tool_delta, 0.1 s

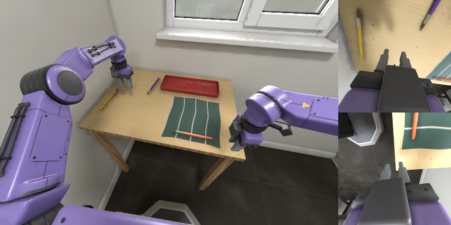R 244 429 222, 1 100 0, 9 0 100, 24. L -234 431 575, 1 100 1, 98 -1 -18, 34. Base. Camera 535, 0 75 66, 100 0 0

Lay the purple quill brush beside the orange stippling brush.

R498502502501500500500 L504502502500499500500 B549498463
